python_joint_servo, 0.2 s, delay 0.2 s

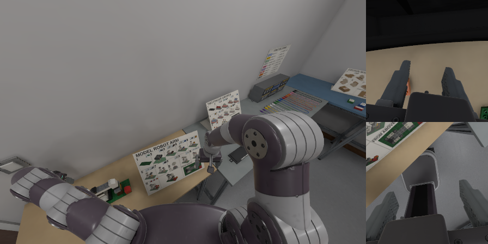R joints -13 -1 27 122 0 32 12, 325 -127 268, 0 0 -100, 0 -100 0, 94. L joints 68 88 -15 55 14 46 -60, 316 716 78, 20 5 -98, 29 -96 2, 50. Torso joints 842. Base. Camera 24 2 872, 72 -1 -69, -1 -100 0
right.servo_j([-0.218, -0.017, 0.464, 2.132, 0.003, 0.563, 0.216])
right.gripper.move(0.094)
left.servo_j([1.184, 1.530, -0.269, 0.967, 0.237, 0.804, -1.039])
left.gripper.move(0.050)
torso.move(0.842)
base.move(0.000, 0.000, 0.000)

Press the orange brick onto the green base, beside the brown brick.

right.servo_j([-0.218, -0.015, 0.464, 2.131, 0.002, 0.563, 0.217])
left.servo_j([1.310, 1.509, -0.211, 1.069, 0.330, 0.611, -1.017])
